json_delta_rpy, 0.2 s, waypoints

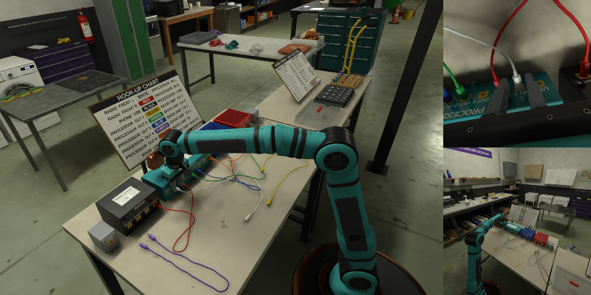R 819 14 60, 10 -3 -99, 30 95 0, 28. Base. Camera 362 738 815, 27 -78 -57, -96 -29 -5

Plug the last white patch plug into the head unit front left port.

{"arm": {"position": {"x": -43.4, "y": 6.6, "z": 27.5}, "rotation": {"roll": 0.0, "pitch": 0.1, "yaw": 12.8}}}
